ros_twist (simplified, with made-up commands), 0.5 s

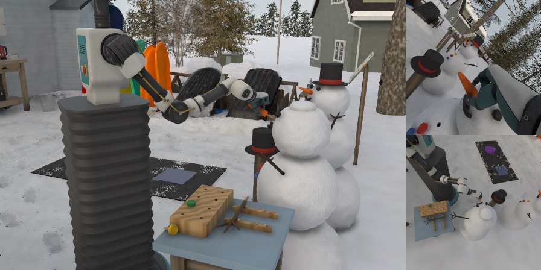R 689 -194 1040, 47 6 -88, 81 38 45, 15, tips 16 26 124, 15 66 125, 7 45 63, -10 43 57, -22 42 51. Base. Camera -453 -1617 1451, 48 83 -28, 87 -50 0

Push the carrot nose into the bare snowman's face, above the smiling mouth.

twist: {linear: {x: 0.015, y: -0.018, z: -0.009}, angular: {x: 0.00, y: 0.00, z: 0.00}}
gripper: {position: 0.000}
thumb: {thumb_x: 0.000, thumb_y: 0.000, thumb_z: 0.000}
index: {index_x: 0.000, index_y: 0.000, index_z: 0.000}
middle: {middle_x: 0.000, middle_y: 0.000, middle_z: 0.000}
ring: {ring_x: 0.000, ring_y: 0.000, ring_z: 0.000}
little: {little_x: 0.000, little_y: 0.000, little_z: 0.000}
cmd_vel: {linear: {x: 0.000, y: 0.000}, angular: {z: 0.000}}
